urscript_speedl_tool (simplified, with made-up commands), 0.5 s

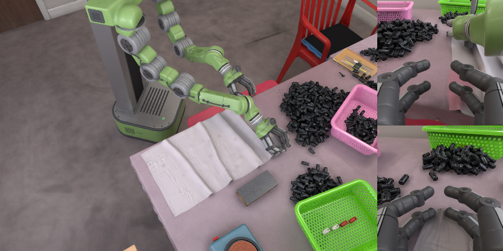R 407 1060 577, 67 34 -66, -70 0 -72, 13, tips 18 -15 144, 18 14 144, -18 15 144, -18 -15 144. L 282 1033 836, 61 34 -71, -76 1 -65, 29, tips 18 22 146, 18 -22 147, -18 -22 147, -18 22 147. Camera 1087, 0 84 55, 100 0 0

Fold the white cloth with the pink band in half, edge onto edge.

right: speedl(in_tool([0.000, 0.008, 0.001, 0.00, 0.00, 0.00]), a=5)
right: rq_move(255)
right: set_thumb([0.000, 0.010, -0.003])
right: set_index([0.000, -0.014, -0.002])
right: set_middle([0.000, -0.016, -0.004])
right: set_ring([0.000, 0.016, -0.004])
left: speedl(in_tool([0.000, 0.000, 0.000, 0.00, 0.00, 0.00]), a=5)
left: rq_move(198)
left: set_thumb([0.000, 0.000, 0.000])
left: set_index([0.000, 0.000, 0.000])
left: set_middle([0.000, 0.000, 0.000])
left: set_ring([0.000, 0.000, 0.000])
